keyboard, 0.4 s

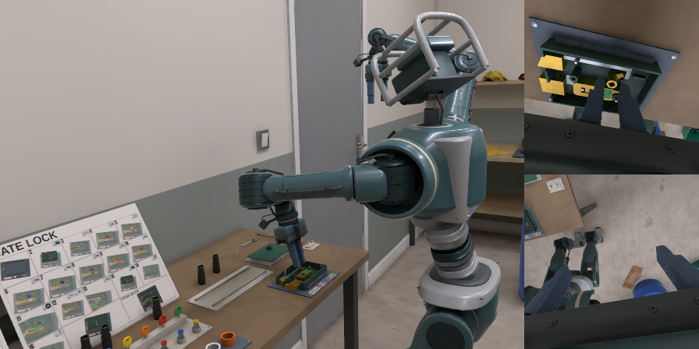R 403 91 1602, 0 100 0, 58 0 82, 110. L 83 550 1285, 21 97 -15, 58 0 81, 19. Base. Camera 595, -1 21 98, 100 5 0

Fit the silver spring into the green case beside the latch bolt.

L> a42 r11 w33 k6 e36 l4
